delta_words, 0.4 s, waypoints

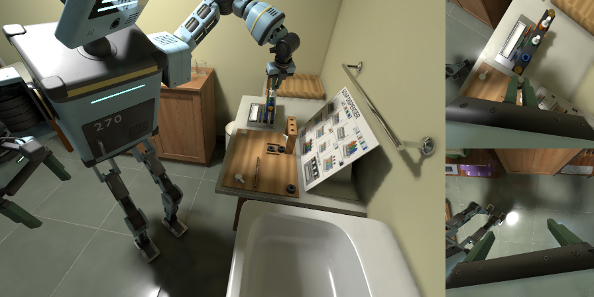R -374 361 275, 16 99 2, 8 1 -100, 110. L 240 406 932, -1 93 37, 99 -3 12, 11. Base. Camera 657, -1 64 77, 100 1 0

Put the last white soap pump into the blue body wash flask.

R right 0 L right 8 up 23 away 70 tipaway 24 cw 3 tipleft 3 close 3 B500500500
